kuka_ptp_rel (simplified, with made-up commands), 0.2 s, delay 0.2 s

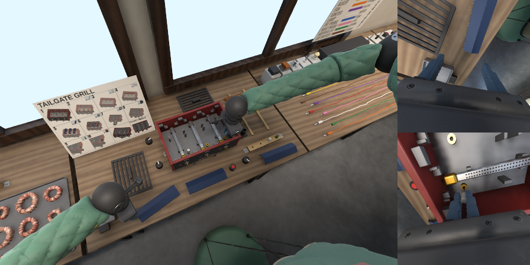R joints 85 41 -116 113 -106 65 -12, 643 -142 113, 0 0 -100, 100 -1 0, 11. L joints 76 73 -109 130 -116 69 -15, 502 359 132, 0 0 -100, -98 -21 0, 80. Torso joints 908. Base. Camera 330 186 905, 41 -23 -88, -41 -91 4

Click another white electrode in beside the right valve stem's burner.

R: PTP_REL {A1 -0.34, A2 -0.05, A3 -0.06, A4 -0.29, A5 -0.27, A6 -0.24, A7 -0.07}
R: GRIP(0.4)
L: PTP_REL {A1 0.00, A2 -0.03, A3 0.00, A4 0.03, A5 -0.03, A6 0.04, A7 0.06}
